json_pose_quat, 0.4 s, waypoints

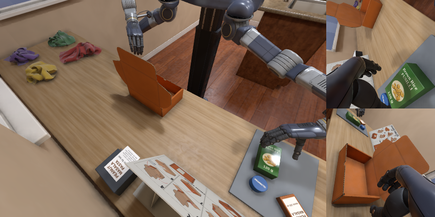R 421 -160 200, 28 13 -95, 49 83 26, 42, tips 15 19 124, 21 75 125, 4 75 125, -13 75 121, -27 78 109. L 497 609 109, 50 6 -86, -11 99 0, 92, tips 15 7 125, 21 -101 126, 4 -100 125, -12 -100 122, -27 -100 105. Base. Camera 922 412 638, -47 -39 -79, -61 79 -2
{"right": {"position": [0.421, -0.160, 0.200], "rotation": [0.116, 0.270, 0.950, 0.103], "gripper": 0.042, "thumb": [0.015, 0.019, 0.124], "index": [0.021, 0.075, 0.125], "middle": [0.004, 0.075, 0.125], "ring": [-0.013, 0.075, 0.121], "little": [-0.027, 0.078, 0.109]}, "left": {"position": [0.497, 0.609, 0.109], "rotation": [0.260, -0.053, 0.964, 0.014], "gripper": 0.092, "thumb": [0.015, 0.007, 0.125], "index": [0.021, -0.101, 0.126], "middle": [0.004, -0.100, 0.125], "ring": [-0.012, -0.100, 0.122], "little": [-0.027, -0.100, 0.105]}, "base": [0.000, 0.000, 0.000]}

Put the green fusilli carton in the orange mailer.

{"right": {"position": [0.422, -0.160, 0.200], "gripper": 0.041, "ring": [-0.013, 0.076, 0.121]}, "left": {"position": [0.499, 0.610, 0.033], "rotation": [0.259, -0.050, 0.964, 0.012], "ring": [-0.012, -0.101, 0.122], "little": [-0.027, -0.099, 0.105]}}
